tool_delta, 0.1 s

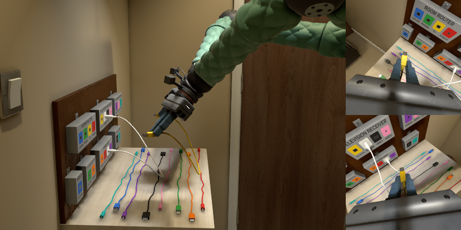R -35 268 1341, -62 71 35, 48 -1 88, 14. L -49 270 1084, -65 71 -27, -38 0 93, 14. Base. Camera 1300, 0 20 98, 100 0 0

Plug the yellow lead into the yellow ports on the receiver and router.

R509453495515500486486 L521514506485501514487 B500500500
